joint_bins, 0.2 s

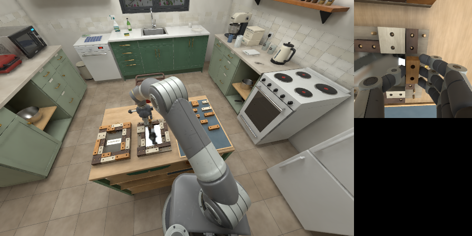R joints -39 48 0 80 -17 56 13, 577 419 77, 7 2 -100, 97 24 7, 25, tips 0 -26 176, 30 21 178, 0 22 178, -30 21 178. Torso joints 832. Base. Camera 16 160 815, 63 3 -78, 4 -100 0

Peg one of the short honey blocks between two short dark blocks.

128 128 128 127 127 129 126 16 128 128 128 128 128 128 128 128 128 128 128 128 128 128 128 128
